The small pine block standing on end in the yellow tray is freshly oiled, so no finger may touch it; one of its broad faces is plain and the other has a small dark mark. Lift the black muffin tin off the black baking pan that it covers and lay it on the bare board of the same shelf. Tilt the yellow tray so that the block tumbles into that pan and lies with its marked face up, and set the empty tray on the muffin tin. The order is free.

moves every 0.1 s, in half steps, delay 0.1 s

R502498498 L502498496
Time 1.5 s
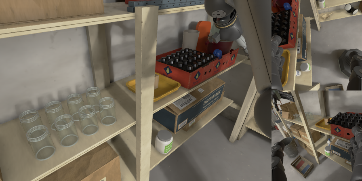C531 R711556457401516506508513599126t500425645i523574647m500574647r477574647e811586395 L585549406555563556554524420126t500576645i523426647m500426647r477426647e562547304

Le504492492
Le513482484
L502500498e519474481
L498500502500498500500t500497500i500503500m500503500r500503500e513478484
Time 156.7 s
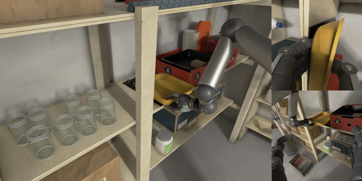C531 R711579457401516506508513599126t500425645i523574647m500574647r477574647e811609395 L544640449441537571477407529000t500509644i523494646m500493646r477493646e601544437

hold
hold
hold
hold
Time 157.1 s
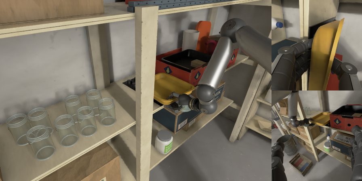C531 R711579457401516506508513599126t500425645i523574647m500574647r477574647e811609395 L544640449441537572477407529000t500509644i523494646m500493646r477493646e601544437

L500498492
hold
hold
hold
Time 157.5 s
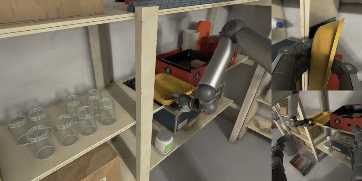C531 R711579457401516506508513599126t500425645i523574647m500574647r477574647e811609395 L545640448441537572477407529000t500509644i523494646m500493646r477493646e603545438

hold
L498492496
L498484496
L498474496502500502500t500474485i500517492
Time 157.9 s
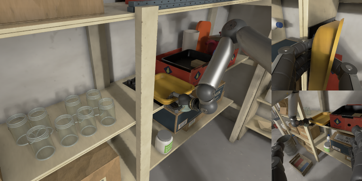C531 R711579457401516506508513599126t500425645i523574647m500574647r477574647e811609395 L544639449441537572477407529000t500509644i523494646m500493646r477493646e603545438

L498466496504500504500
L496462496504500504500
L496462498504500502500
L496470496506500502500
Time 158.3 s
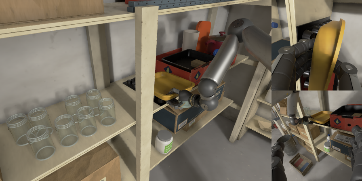C531 R711579457401516506508513599126t500425645i523574647m500574647r477574647e811609395 L544632449440535572479406527000t500509644i523495646m500493646r477492646e610545440

L498480496
hold
L498494496
hold
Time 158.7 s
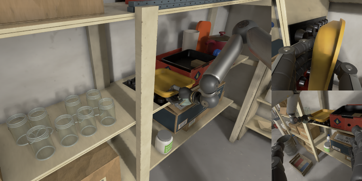C531 R711579457401516506508513599126t500425645i523574647m500574647r477574647e811609395 L543629449440533573479406526000t500509644i523495646m500493646r477492646e616546442

hold
L500488498498500498500
L500474500494500492500e471416465
L498456502491502484500e505394458
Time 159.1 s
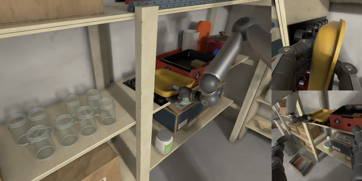C531 R711579457401516506508513599126t500425645i523574647m500574647r477574647e811609395 L543627450440535572478406527000t500509644i523495646m500493646r477492646e615543441

L496442502483502479500e546396458
L496430504479502477500e572402456
L496426506477500475500e578420457
L496426508477500473500
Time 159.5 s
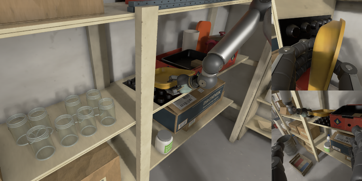C531 R711579457401516506508513599126t500425645i523574647m500574647r477574647e811609395 L542615451448554567464416540000t500509644i523495646m500493646r477492646e621521431

L496426508477500473500
L498428502477500475500
L502432492477500475500
L511444470479500477500
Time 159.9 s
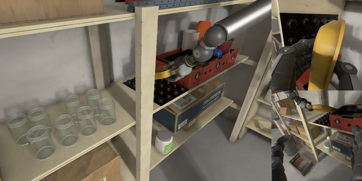C531 R711579457401516506508513599126t500425645i523574647m500574647r477574647e811609395 L542600452460573555449432553000t500509644i523495646m500493646r477492646e633509422

L522454447483502479500e505464458
L530460429485504479500e504462454
L535464419485506481500e506466456
L537468415485506481500e507470460
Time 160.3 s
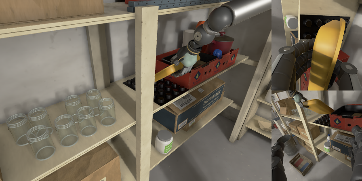C531 R711579457401516506508513599126t500425645i523574647m500574647r477574647e811609395 L547591440473585544440449562000t500509644i523495646m500493646r477492646e635501413

L539470413485504481500e509474462
L537470415485504481500e511478464
L539470415485504483500e511480466
L537470415485504483500e513484470
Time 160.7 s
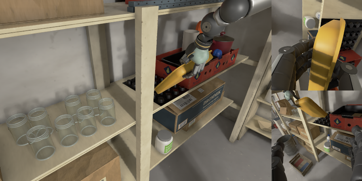C531 R711579457401516506508513599126t500425645i523574647m500574647r477574647e811609395 L556584422486593534436465569000t500509644i523495646m500493646r477492646e637495404

L537470417483504483500e513486472
L535472419482504485500t500475485i500517491r500515493e515490475
L530476429484502487500e513492480
L524482445488502490500
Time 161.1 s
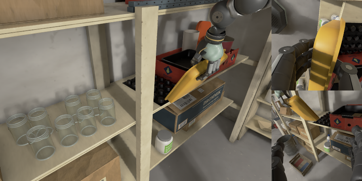C531 R711579457401516506508513599126t500425645i523574647m500574647r477574647e811609395 L564578404496597523435480573000t500509644i523495646m500493646r477492646e641492397

L515488465492502494500
L507496482496502496500
hold
L500500498500500498500
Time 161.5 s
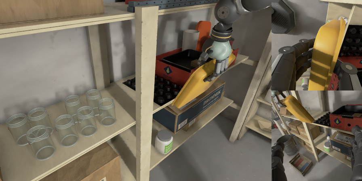C531 R711579457401516506508513599126t500425645i523574647m500574647r477574647e811609395 L567576398501598518435487575000t500509644i523495646m500493646r477492646e643491396

hold
hold
hold
hold
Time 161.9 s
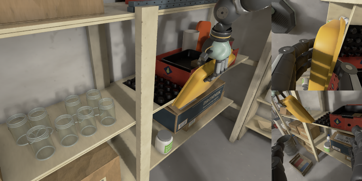C531 R711579457401516506508513599126t500425645i523574647m500574647r477574647e811609395 L567576398501598517435488575000t500509644i523495646m500493646r477492646e642491396

L498500500
hold
hold
hold
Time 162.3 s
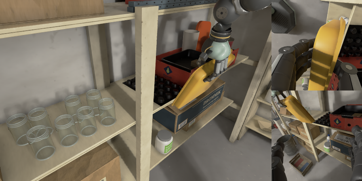C531 R711579457401516506508513599126t500425645i523574647m500574647r477574647e811609395 L567576398501598517435488575000t500509644i523495646m500493646r477492646e642491396

L490494488500500504500e495506516
L481490475500502508500e491512528
L463484459498504514500
L450478442495504518500
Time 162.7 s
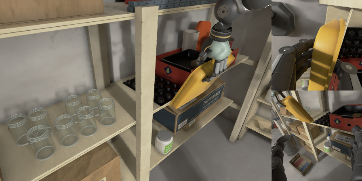C531 R711579457401516506508513599126t500425645i523574647m500574647r477574647e811609395 L564575395497599517436485575000t500509644i523495646m500493646r477492646e641493399

L440474432491504522500
L436472428489504524500
L436472428487504524500
L438474428485504523500
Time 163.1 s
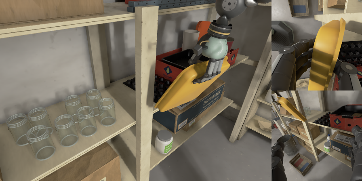C531 R711579457401516506508513599126t500425645i523574647m500574647r477574647e811609395 L551569381481598510441481579000t500509644i523495646m500493646r477492646e637494402

L438474430481504521500
L436472432479504521500
L438474440479508521500
L442476454481512521500e477510515
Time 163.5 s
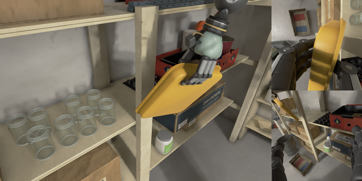C531 R711579457401516506508513599126t500425645i523574647m500574647r477574647e811609395 L537563366466594497447484583000t500509644i523495646m500493646r477492646e630496406

L447476472483518519500
L453476484485524520500
L454478490485528520500
L452478494485528520500
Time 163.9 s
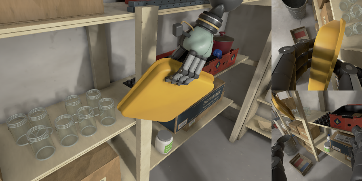C531 R711579457401516506508513599126t500425645i523574647m500574647r477574647e811609395 L525558360452587491463489592000t500509644i523495646m500493646r477492646e624498408

L450478494485528520500
L452480494485528520500
L452478494483526521500
L454478492483524521500
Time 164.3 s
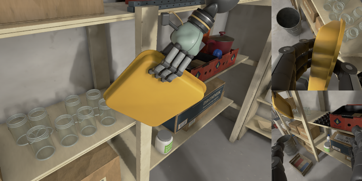C531 R711579457401516506508513599126t500425645i523574647m500574647r477574647e811609395 L514554360439579493484497599000t500509644i523495646m500494646r477492646e620499409

L454478494481522521500
L454480494481522521500
L452480494481522521500
L452478492481522523500
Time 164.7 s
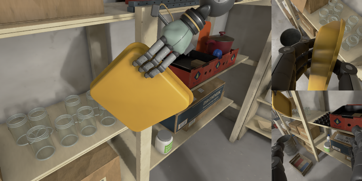C531 R711579457401516506508513599126t500425645i523574647m500574647r477574647e811609395 L504549359426567494501510599000t500509644i523495646m500494646r477492646e616500410

L452478492481522523500e480504497
L452480492479520523500e478504497
L452480494479518523500
L454480494481518525500
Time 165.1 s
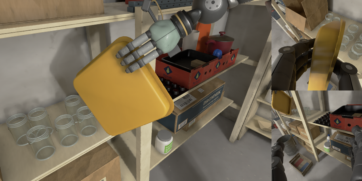C531 R711579457401516506508513599126t500425645i523574647m500574647r477574647e811609395 L492544358415553497513527595000t500509644i523495646m500494646r477492646e610501409

L454480494479518525500
L452482494479518525500
L456488498479518523500t500475486i500518490
L458498503477518523500
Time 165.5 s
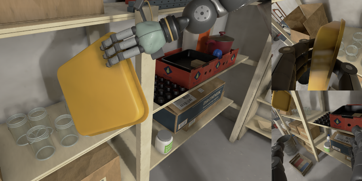C531 R711579457401516506508513599126t500425645i523574647m500574647r477574647e811609395 L482540358407537502520545587000t500509644i523495646m500494646r477492646e602503408

L460510509475518521500e464518501
L461518515473516521500e464522505
L463520519473516521500e464526507
L463522517473516519500e460530503
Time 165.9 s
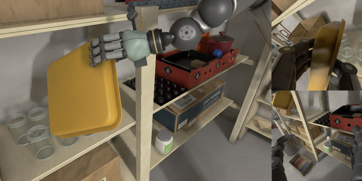C531 R711579457401516506508513599126t500425645i523574647m500574647r477574647e811609395 L472543361403524508522564573000t500510644i523495646m500494646r477492646e594506407

L463522517475518519500e456530498
L463520517475518519500e456530496
L463522515473518519500e454532494
L463522517473516519500e454534492
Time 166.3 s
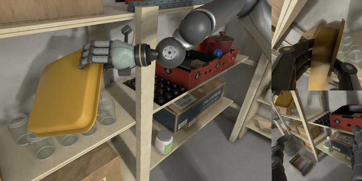C531 R711579457401516506508513599126t500425645i523574647m500574647r477574647e811609395 L464548366402513517521580556000t500510644i523495646m500494646r477493646e584513407

L463520517475516519500e456536492
L467516515477516517500e460536493
L478512509484512511500e470528493
L488506504490506508500e482518497
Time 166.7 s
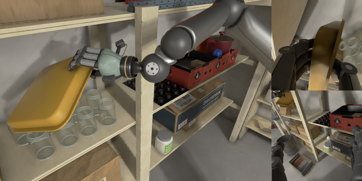C531 R711579457401516506508513599126t500425645i523574647m500574647r477574647e811609395 L456553370404506527516591538000t500510644i523495646m500494646r477493646e575520405

L498500500494504506500e492508500
hold
hold
hold
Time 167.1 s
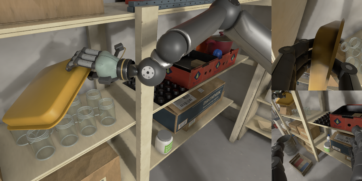C531 R711579457401516506508513599126t500425645i523574647m500574647r477574647e811609395 L454553371405504529514593534000t500510644i523495646m500494646r477493646e572523404

hold
hold
hold
L504494494
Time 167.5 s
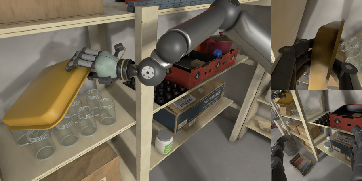C531 R711579457401516506508513599126t500425645i523574647m500574647r477574647e811609395 L454553371404504529515593534000t500510644i523495646m500494646r477493646e572523404

hold
L504496496
hold
hold
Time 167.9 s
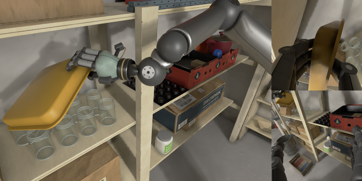C531 R711579457401516506508513599126t500425645i523574647m500574647r477574647e811609395 L455553371405504529515593534000t500510644i523495646m500494646r477493646e572523404

L496498500
L488502504498504502500
L476508507498508500500
L464512511498510500500
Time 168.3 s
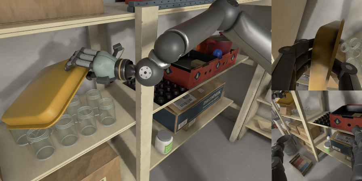C531 R711579457401516506508513599126t500425645i523574647m500574647r477574647e811609395 L452554372405504531515593533000t500510644i523495646m500494646r477493646e571524403

L453514516498510500500e471516473
L449516518496512500500e469518469
L451516518496514500500e465524467
L451516518496514498500
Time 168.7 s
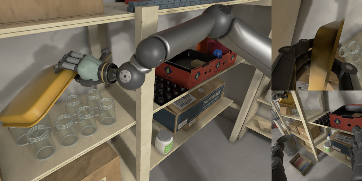C531 R711579457401516506508513599126t500425645i523574647m500574647r477574647e811609395 L442558376408507539519594529000t500510644i523495646m500494646r477493646e564528398

L451514518498512498500
L449514518498512500500t500475486i500519489
L451514518496514500500
L449514516496514500500
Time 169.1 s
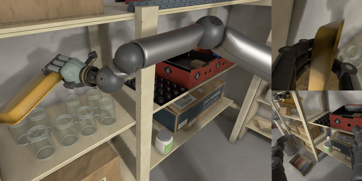C531 R711579457401516506508513599126t500425645i523574647m500574647r477574647e811608395 L430562381413510548524594525000t500510644i523495646m500494646r477493646e556535390

L453514514498512500500
L460512513498510500500
L472506509498506502500
L484502505500504502500
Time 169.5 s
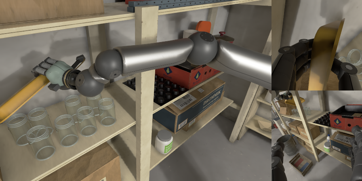C531 R711579457401516506508513599126t500425645i523574647m500574647r477574647e811608395 L420566385418512555528594520000t500510644i523495646m500494646r477493646e549544380

L496498502
hold
hold
hold
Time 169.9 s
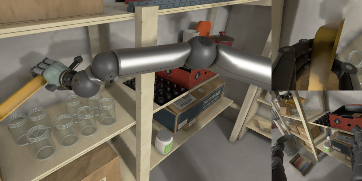C531 R711579457401516506508513599126t500425645i523574647m500574647r477574647e811608395 L418567386418512556528594520000t500510644i523495646m500494646r477493646e548547377

L502502496
L502508496e496502492
L502516496
L502522498
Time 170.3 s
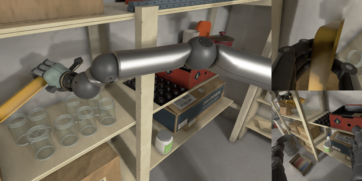C531 R711579457401516506508513599126t500425645i523574647m500574647r477574647e811609395 L418569386418512556527594520000t500510644i523495646m500494646r477493646e548547376

L504526498
L504530496
L502530496500500502500
L502528496
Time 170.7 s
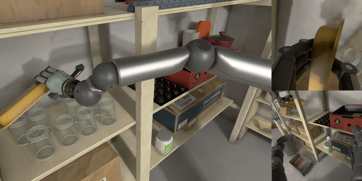C531 R711579457401516506508513599126t500425645i523574647m500574647r477574647e811609395 L418575386418512556527594520000t500510644i523494646m500494646r477493646e547549376

L506522498
L510518498
L514510498500502502500
L518502499
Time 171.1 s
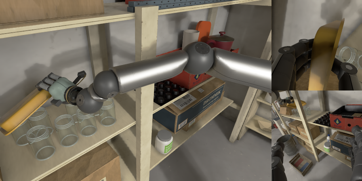C531 R711579457401516506508513599126t500425645i523574647m500574647r477574647e811609395 L419581386418512556527594520000t500510644i523495646m500494646r477493646e547551376

L520498499
L520496501
L518498501
L518496503
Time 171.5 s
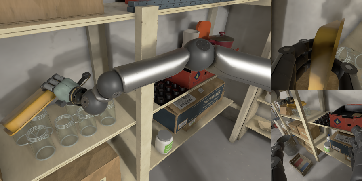C531 R711579457401516506508513599126t500425645i523574647m500574647r477574647e811609395 L423581386418511557527594519000t500510644i523495646m500494646r477493646e548549379

L516496501
L516496501e506488506
L516496503e506486504
L516496503
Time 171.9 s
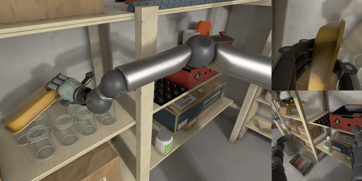C531 R711579457401516506508513599126t500425645i523574647m500574647r477574647e811609395 L426581387418511556526594519000t500510644i523495646m500494646r477493646e549547381

L514496500
hold
L506496498
hold
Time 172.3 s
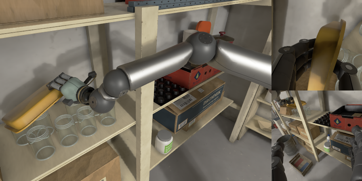C531 R711579457401516506508513599126t500425645i523574647m500574647r477574647e811609395 L427581388418511556526595519000t500510644i523495646m500494646r477492646e550545383

hold
hold
hold
L504496498
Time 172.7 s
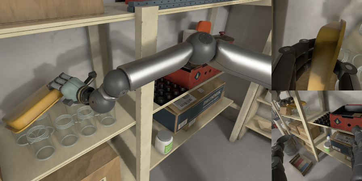C531 R711579457401516506508513599126t500425645i523574647m500574647r477574647e811609395 L427581388418511557526595519000t500510644i523495646m500494646r477492646e550545383

hold
hold
L502496498502500498500
L500498496502502496500
